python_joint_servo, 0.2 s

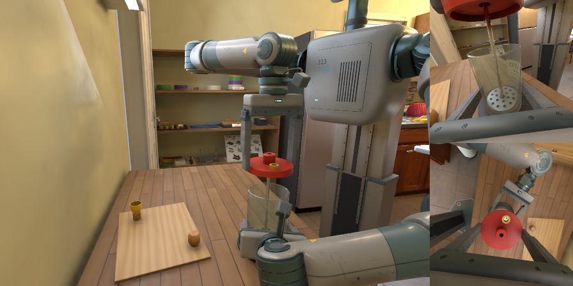R joints 93 8 -94 104 92 -86 -157, 499 73 233, 0 -1 -100, 96 -28 0, 111. L joints 40 24 -49 65 -66 100 -101, 497 73 56, -61 -73 -31, -77 64 0, 102. Torso joints 842. Camera 898 460 408, -52 -83 -23, -85 53 0
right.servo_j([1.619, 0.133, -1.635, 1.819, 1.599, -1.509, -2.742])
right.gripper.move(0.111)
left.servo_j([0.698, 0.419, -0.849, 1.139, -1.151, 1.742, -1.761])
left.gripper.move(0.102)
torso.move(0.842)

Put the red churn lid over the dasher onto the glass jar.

right.servo_j([1.568, 0.129, -1.672, 1.816, 1.539, -1.478, -2.737])
right.gripper.move(0.093)
left.servo_j([0.697, 0.420, -0.848, 1.138, -1.150, 1.743, -1.761])
left.gripper.move(0.083)
